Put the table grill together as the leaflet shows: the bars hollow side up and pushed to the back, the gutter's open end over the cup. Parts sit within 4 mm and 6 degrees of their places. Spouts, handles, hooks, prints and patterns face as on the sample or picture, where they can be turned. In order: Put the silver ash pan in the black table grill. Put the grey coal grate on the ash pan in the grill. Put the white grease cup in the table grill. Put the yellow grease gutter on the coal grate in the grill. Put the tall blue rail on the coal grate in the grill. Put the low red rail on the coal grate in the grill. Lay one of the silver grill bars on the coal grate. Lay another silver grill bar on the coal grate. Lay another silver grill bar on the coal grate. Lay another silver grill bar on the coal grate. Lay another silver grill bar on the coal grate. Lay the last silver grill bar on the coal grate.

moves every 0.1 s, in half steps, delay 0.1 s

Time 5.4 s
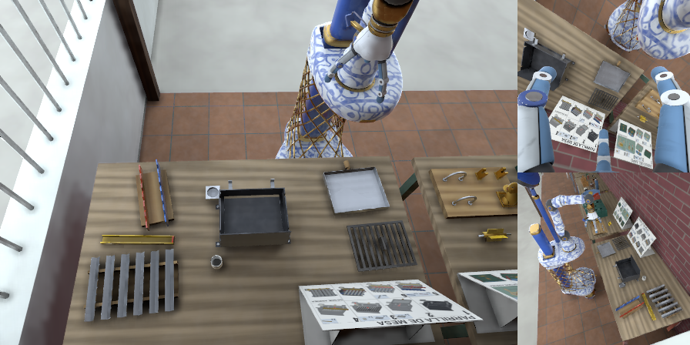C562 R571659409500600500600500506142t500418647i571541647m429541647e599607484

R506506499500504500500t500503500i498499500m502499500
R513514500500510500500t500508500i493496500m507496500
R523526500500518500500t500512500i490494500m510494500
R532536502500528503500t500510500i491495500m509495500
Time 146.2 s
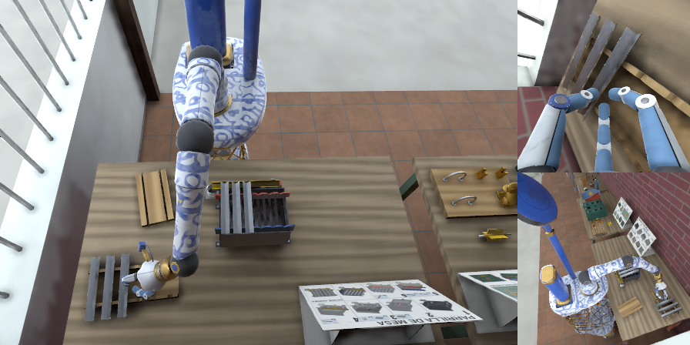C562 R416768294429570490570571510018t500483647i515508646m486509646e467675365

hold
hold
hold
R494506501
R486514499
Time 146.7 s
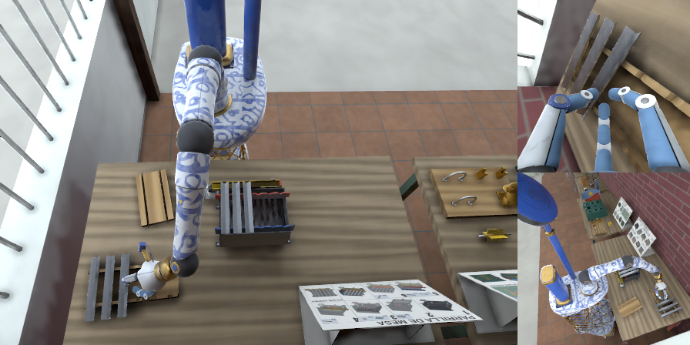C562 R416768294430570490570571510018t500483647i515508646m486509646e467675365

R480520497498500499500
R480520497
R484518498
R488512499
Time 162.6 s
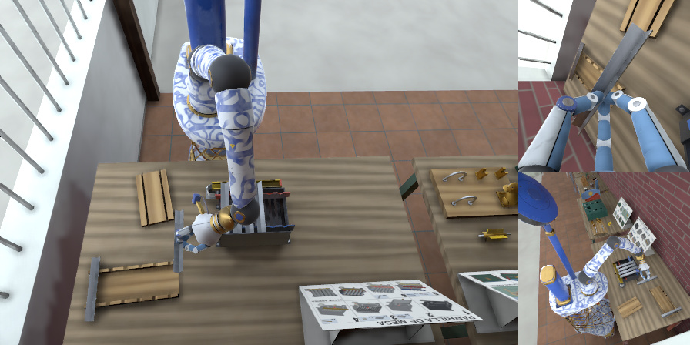C562 R458739321430570488570571503000t500492646i505504645m495504646e488640384

R596474549
R596474549499504502500
R599472549499504502500
R597472548
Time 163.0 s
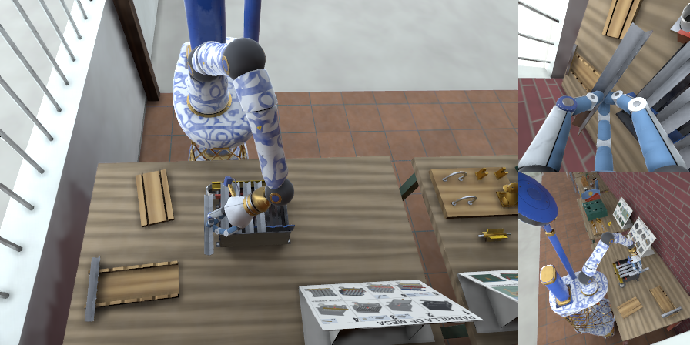C562 R479733332429570488570571501000t500492646i505504645m495504646e496635392

R597474551498502499500
R597476551
R599480549497502500500
R599492549
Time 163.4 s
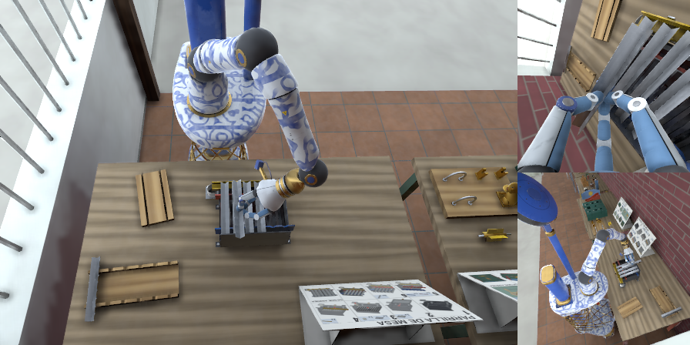C562 R500727342430570487571571499000t500492646i505504645m495504646e503633399

R596506549499504502500
R581528543
R565548533
R540556521498500499500
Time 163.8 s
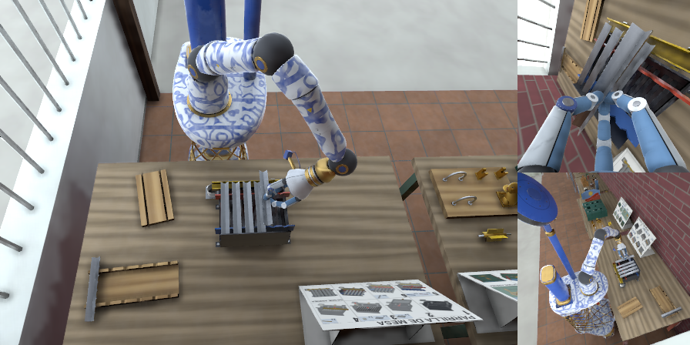C562 R519731352429569488570571497000t500492646i505504645m495504646e513638402

R517554511
R505538504
R500522500
R500510500
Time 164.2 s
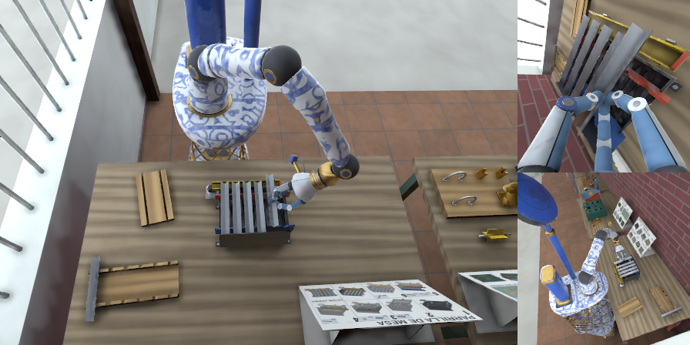C562 R523741354429569487570571496000t500492646i505504645m495504646e519646401

hold
R500500500
hold
hold
R499508494502500501500
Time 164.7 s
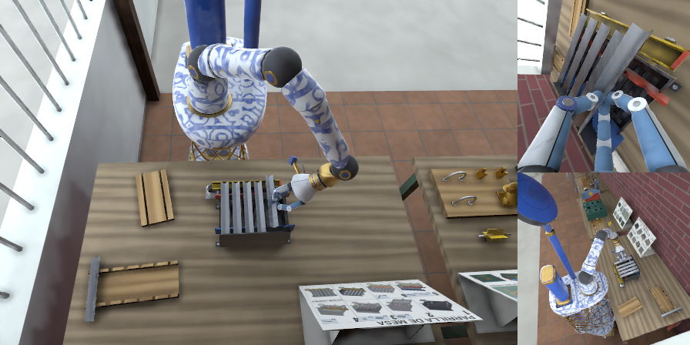C562 R523742354429570487570571496000t500492646i505504645m495504646e519646400

R500516490502500504500
R500522487
R501524488
R503518492
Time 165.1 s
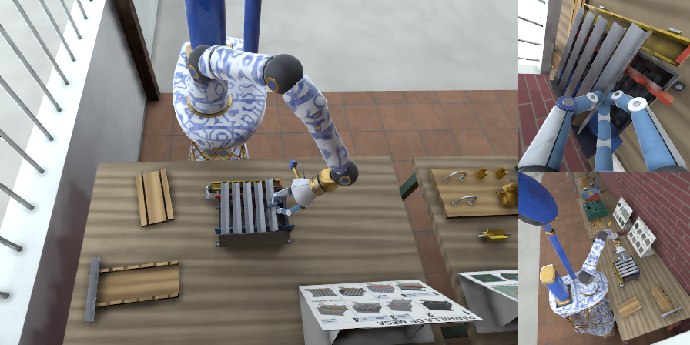C562 R523746352428568488569572497000t500492646i505504645m495504646e520650399

R504512498
hold
hold
R503504500t500517490i480488485m520488485
Rt500506497i493496496m507496496
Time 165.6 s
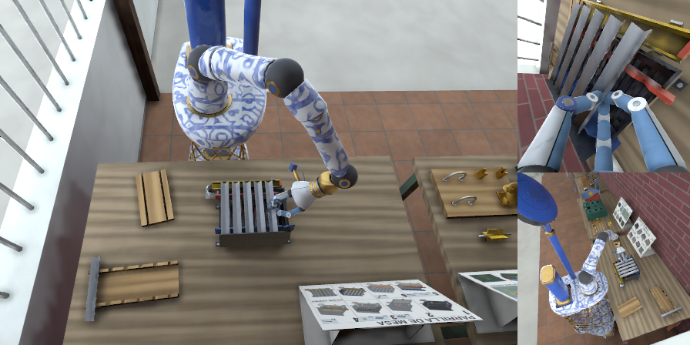C562 R524748351428568488569572497000t500491646i505503645m495503646e521653398

Rt500499500i500501500m500501500
Ri501501500m499501500
Rt500500499i501501499m499501499
Rt500499499i501501499m498501499
Rt500497499i504503500m495503500
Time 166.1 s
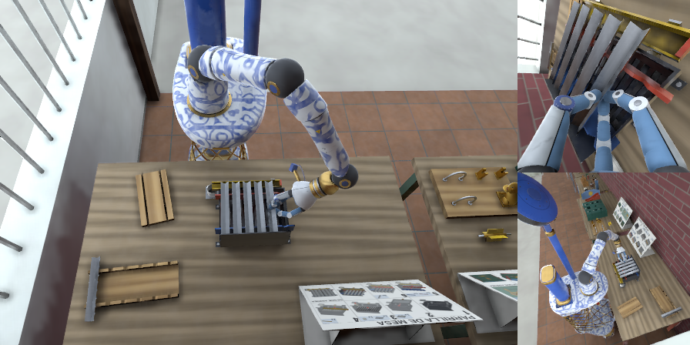C562 R524748351428568488569572497003t500488647i507504646m493504646e521653398

Rt500496500i505503501
Rm496502501
Rt500497501i503501501
hold
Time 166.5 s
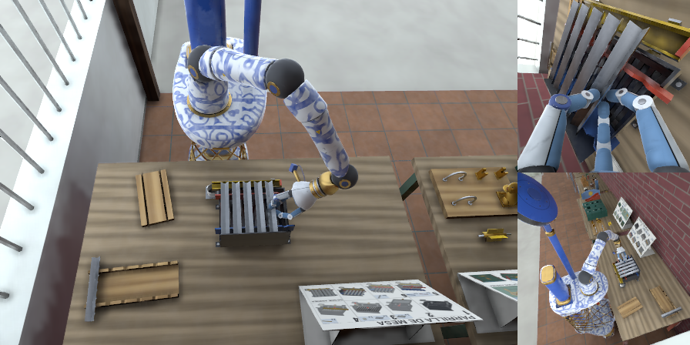C562 R524748351428568488569572497012t500484646i512507646m488507646e521653398

Rm499501500
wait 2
R506490502t500496500i502501500m498501500
R516476502
R518450504t500501500
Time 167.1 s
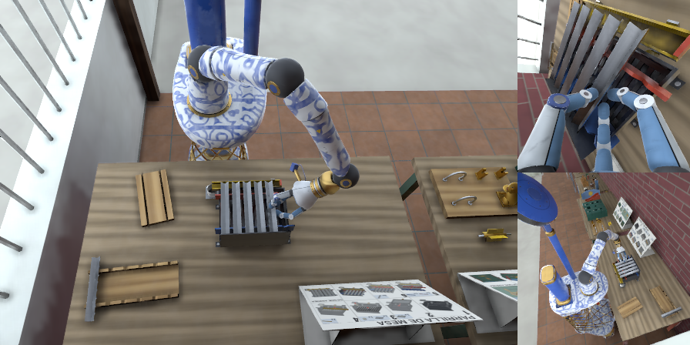C562 R525747351428568488569572497018t500481647i514508646m486508646e521653398

R509426502
R495406496
R477404490502500501500
R446430475
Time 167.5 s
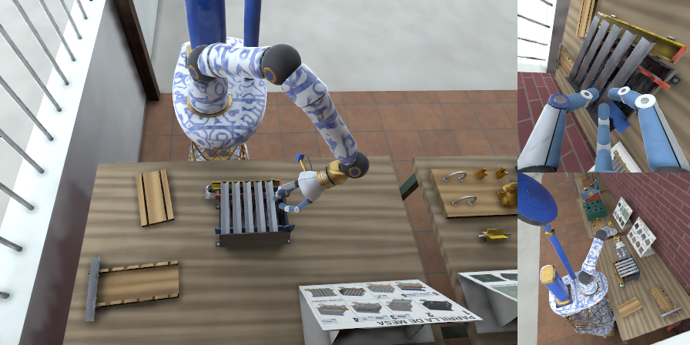C562 R526730351428569488569572497018t500483647i515508647m485509646e518645401

R417466460502498501500
R402496454503498500500
R402514454
R403524455502498501500
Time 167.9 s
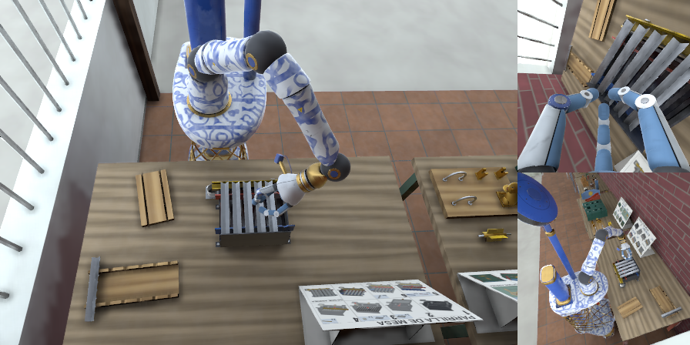C562 R507724343429569488570572499018t500483647i515508647m485509646e508636400

R403528455502498501500
R402530457
R402532457501498498500
R403532455
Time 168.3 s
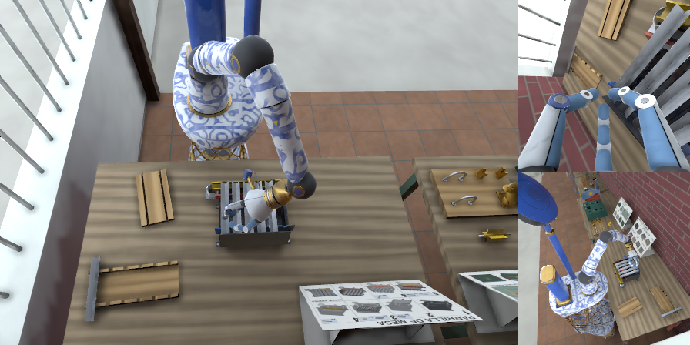C562 R486730333428569489569572501018t500483647i515508647m485509646e501635395

R403532455503498500500
R405532456503498500500
R405532456
R402532457501498498500
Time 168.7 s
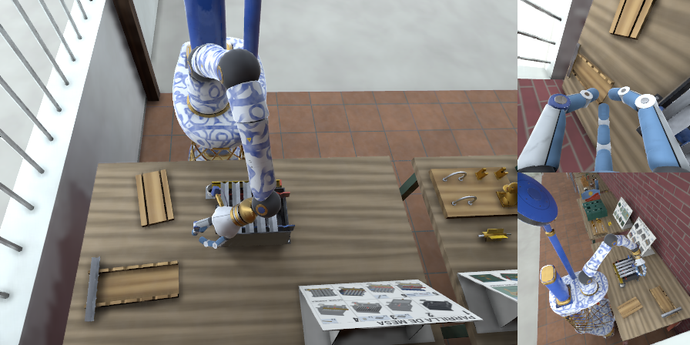C562 R465738324429569489569572503018t500483647i515508647m485509646e493638388

R402532457
R405532456500498500500
R403534455500496500500
R404532453
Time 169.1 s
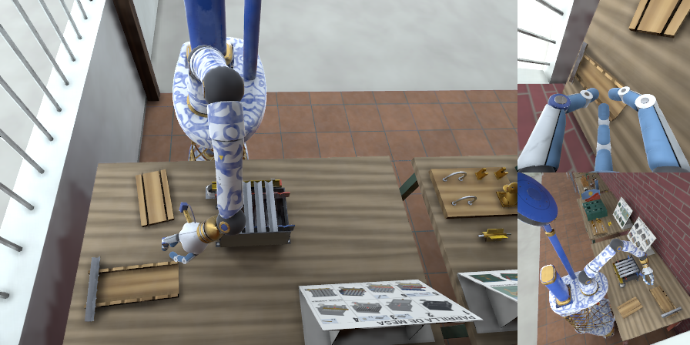C562 R443745314429570490570572505018t500483647i515508647m485509646e484644380

R403532455501498498500
R403534455503498500500
R405534456
R406534455500496500500
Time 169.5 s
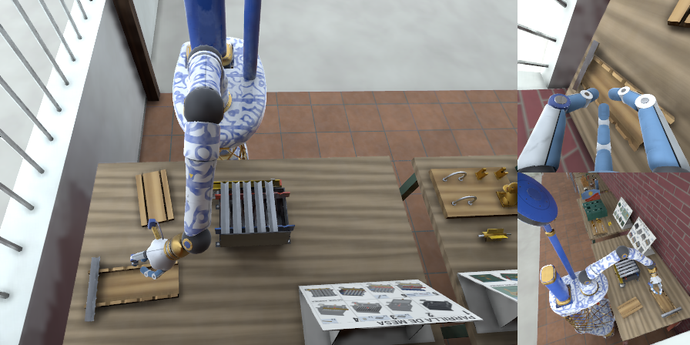C562 R422752304429570491570571507018t500483647i515508647m485509646e474654372

R406536455
R414538458500498500500
R421540461500498500500
R439538470
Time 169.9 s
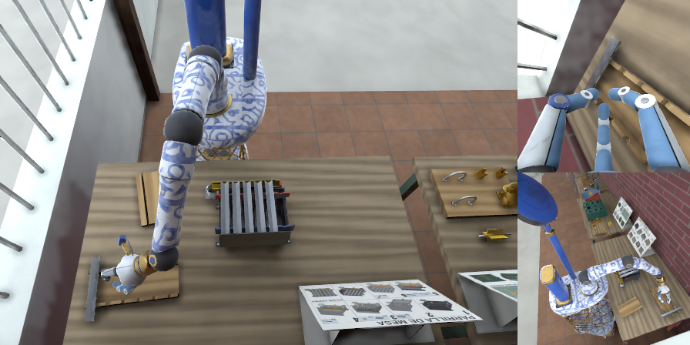C562 R402760295430570491570571509018t500483647i515508647m485509646e461668366

R456534478
R477526487
R491518495500498500500
R500510497
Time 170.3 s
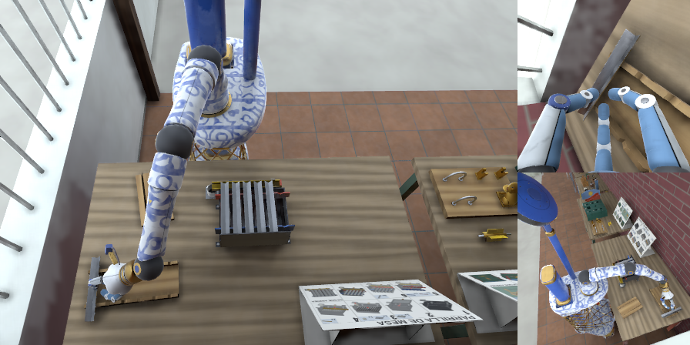C562 R394767291430570490570571509018t500483647i515508647m485509646e454680364

hold
hold
R500498500
hold
hold
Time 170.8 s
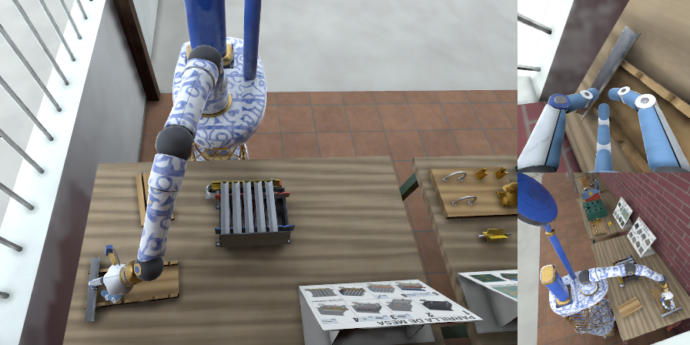C562 R393768291430570490570571510018t500483647i515508647m485509646e454681364

hold
R493506499
R486512499
R481518498498502499500
R480520497
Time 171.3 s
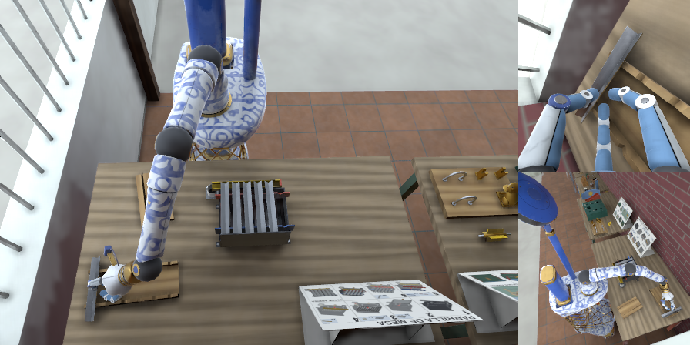C562 R392769291430570490570571510018t500483647i515508647m485509646e453683364

R482516496
R488512499
hold
hold
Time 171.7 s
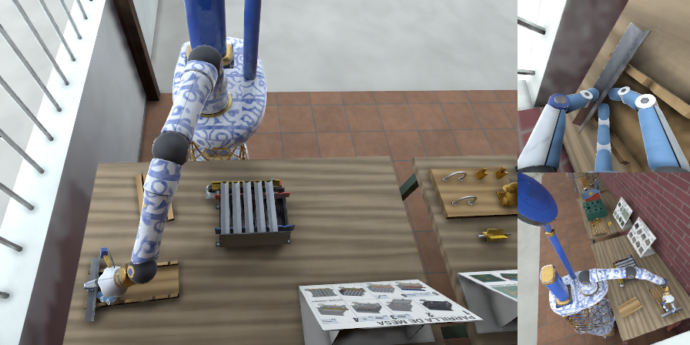C562 R388773291430571490570571509018t500483647i515508647m485509646e450688364

hold
Rt500505500i496498500m503498501
hold
Rt500505500i496498500m504498500
Rt500505500i495498500m505497500
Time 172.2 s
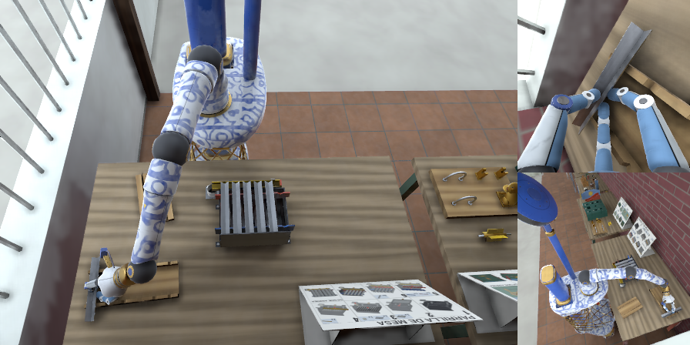C562 R388773290430571490570571509012t500487647i512507647m487507647e450688364

Rt500505500i496498500m505497500
Rt500501500i495497500m505497500
Ri499499499m506496499
Rt500510495i489493493m511493493
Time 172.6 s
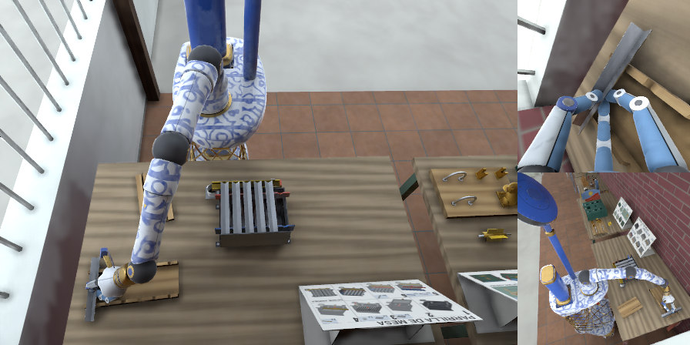C562 R388773290430571490570571509005t500490648i509506647m491505648e450688364

Rt500520489i480488485m520488484
Rt500526483i474484478m526484476
Rt500524484
Ri475485478m525484478
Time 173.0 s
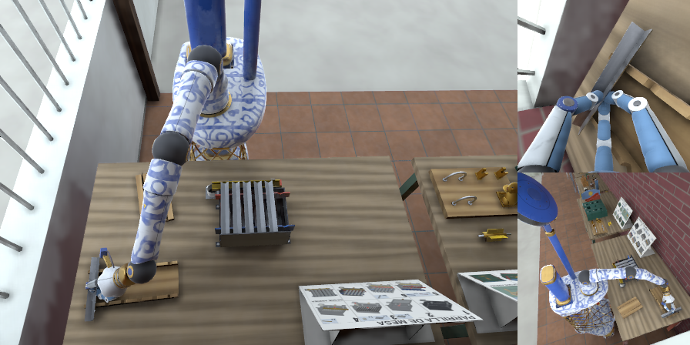C562 R388773291430571490570571509000t500491647i506504645m495504646e450688364

Rt500523485
Ri475485479
hold
R500494500
R500480500
R502456501
R504430501m526484477
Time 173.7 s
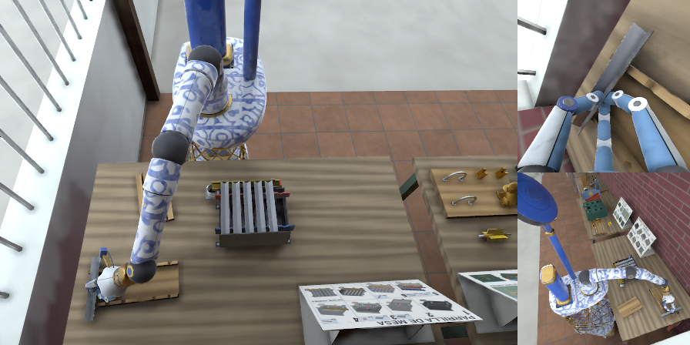C562 R388772291430571490570571509000t500492646i505504645m495504646e450686364

R523422510
R554428525
R580442534499502502500
R590456540
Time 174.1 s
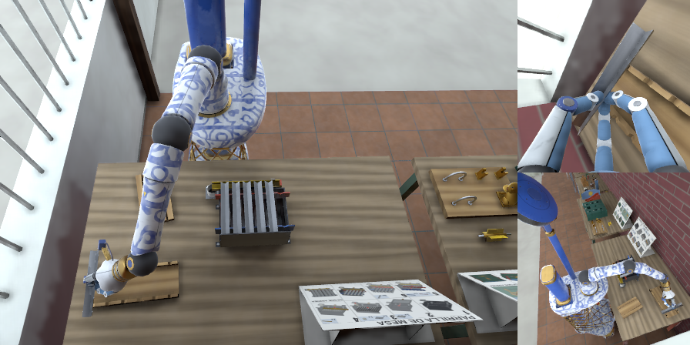C562 R394757293430571490570571509000t500492646i505504645m495504646e455670366

R594466543500502500500
R595470544500502500500
R597472545499502502500
R597476545499504502500e549456528
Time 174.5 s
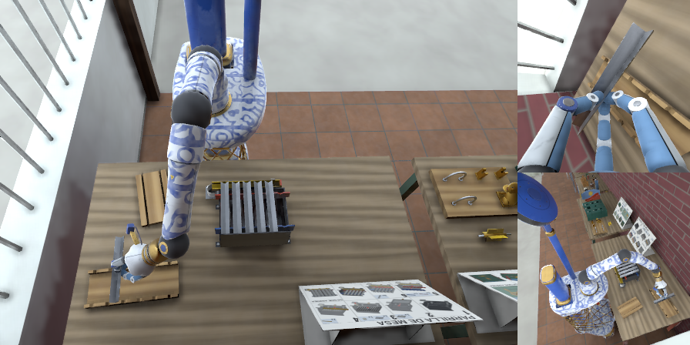C562 R414749302430570489570571507000t500492646i505504645m495504646e468654371

R598476543498504499500
R598476543
R598476546500502500500
R597478545
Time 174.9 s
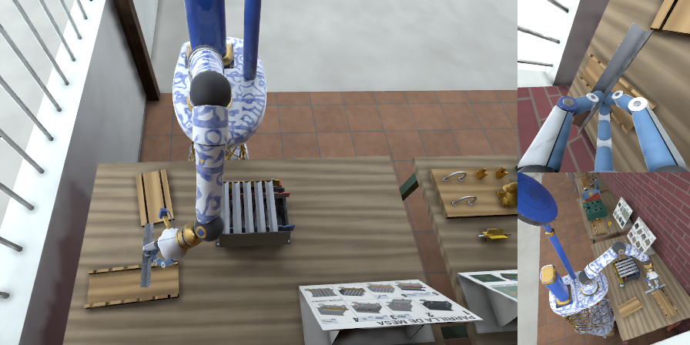C562 R435743311430570488570571505000t500492646i505504645m495504646e479645378

R598478543499504502500
R598476543
R600476545500502500500
R600476545498502499500
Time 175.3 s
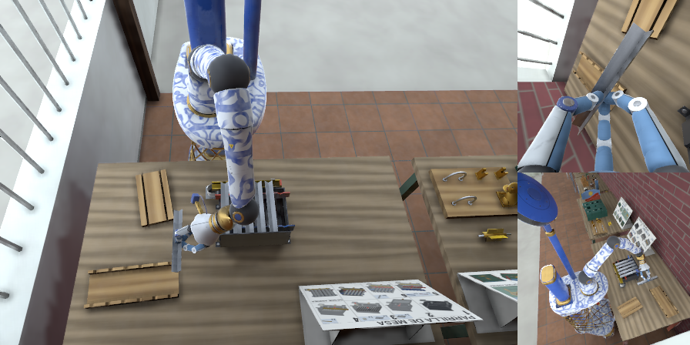C562 R457739321429569488570572503000t500492646i505504645m495504646e489639385

R598476546
R600478545499502502500
R598478543
R598476543499502502500
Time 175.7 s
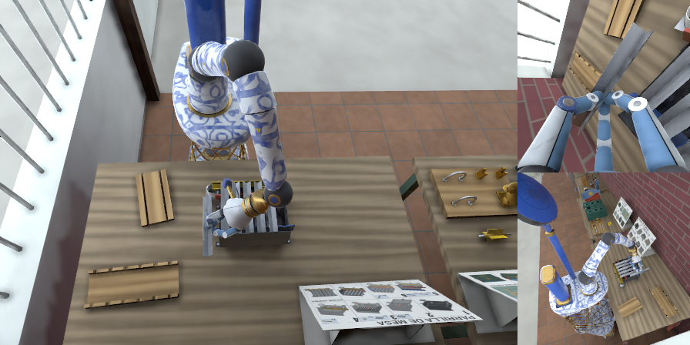C562 R478733331429569488570572501000t500492646i505504645m495504646e497636392

R597476545
R597478545498502499500
R598480543
R596484542499502502500
